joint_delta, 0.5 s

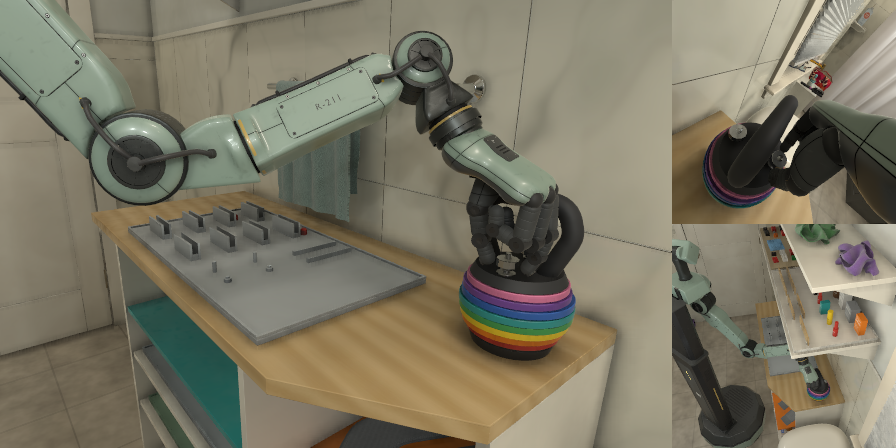R joints 70 30 83 -26 -85 49, 238 -660 140, 7 -5 -100, -53 -85 0, 18, tips 20 29 149, 20 82 150, 8 52 81, -13 49 73. Torso joints 642. Base. Camera -331 -515 345, 95 13 -29, 14 -99 1

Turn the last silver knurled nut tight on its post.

R486498496509513528498t500501500i500499500m500501508r500499506 B500500500
